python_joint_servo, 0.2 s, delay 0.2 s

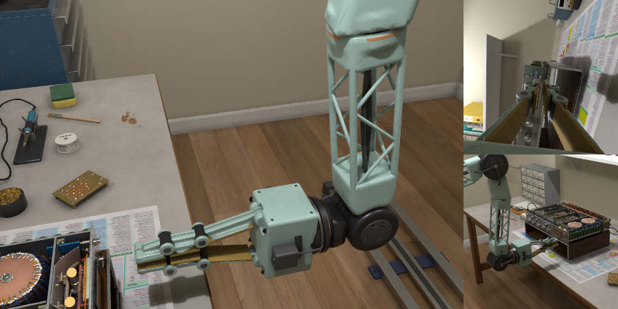R joints 13 72 117 -13 -99 88, 956 -134 127, 100 0 0, 0 0 -100, 10. Torso joints 160. Camera 941 316 615, -19 -79 -58, -97 24 -1
arm.servo_j([0.225, 1.250, 2.045, -0.231, -1.720, 1.537])
arm.gripper.move(0.010)
torso.move(0.160)

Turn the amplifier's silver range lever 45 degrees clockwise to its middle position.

arm.servo_j([0.220, 1.245, 2.003, -0.225, -1.674, 1.548])
